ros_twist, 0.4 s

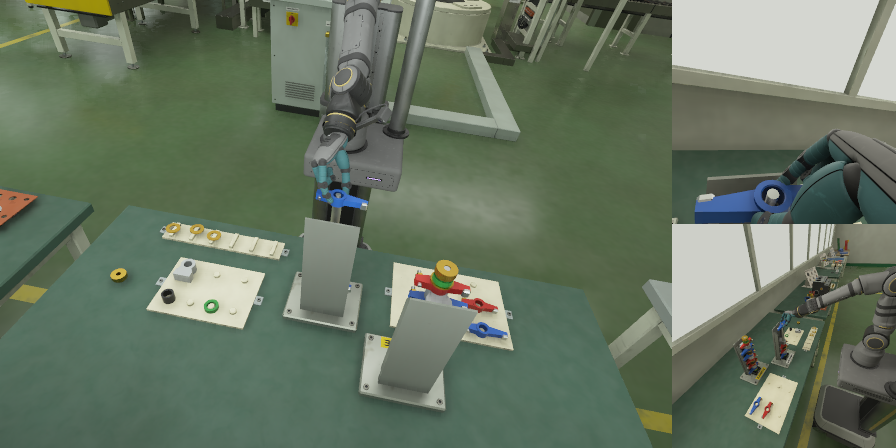R 546 43 314, 42 36 -84, 78 -61 13, 15, tips 15 19 104, 12 56 105, 5 37 52. Base. Camera 1080 92 721, -75 -6 -66, -17 98 10

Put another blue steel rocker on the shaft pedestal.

twist: {linear: {x: 0.001, y: 0.001, z: -0.092}, angular: {x: 0.00, y: 0.00, z: 0.00}}
gripper: {position: 0.000}
thumb: {thumb_x: 0.000, thumb_y: 0.000, thumb_z: 0.000}
index: {index_x: 0.000, index_y: 0.000, index_z: 0.000}
middle: {middle_x: 0.000, middle_y: 0.000, middle_z: 0.000}
cmd_vel: {linear: {x: 0.000, y: 0.000}, angular: {z: 0.000}}
